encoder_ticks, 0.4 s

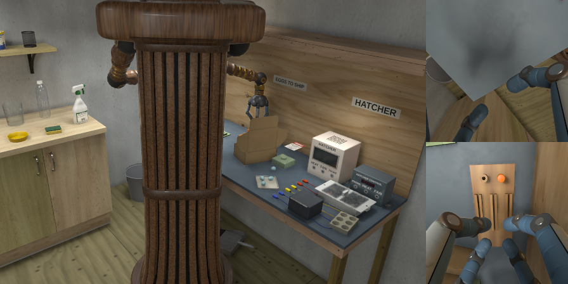R joints -20 70 108 85 -71 -71 29, 650 -484 981, -1 0 -100, -18 -98 0, 32, tips 0 -26 179, 26 0 178, 0 26 179, -26 0 179. L joints 28 52 -78 79 51 -92 95, 730 89 1019, 0 -1 -100, -67 -74 1, 46, tips 0 32 163, 144 0 159, 0 -33 163, -146 0 157. Torso joints 602. Base. Camera -1605 -21 1858, 91 -7 -42, -6 -100 3
1815,2843,3279,3015,1246,1236,2383,32,0,-26,179,26,0,178,0,26,179,-26,0,179,2362,2643,1157,2951,2628,999,3128,46,0,32,163,144,0,159,0,-33,163,-146,0,157,602,0,0,2048

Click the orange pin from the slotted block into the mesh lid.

1844,2804,3274,2832,1226,1298,2525,33,0,-26,179,26,0,178,0,27,179,-26,0,178,2362,2644,1157,2953,2628,998,3128,46,0,33,163,147,0,156,0,-33,163,-146,0,158,601,0,0,2048
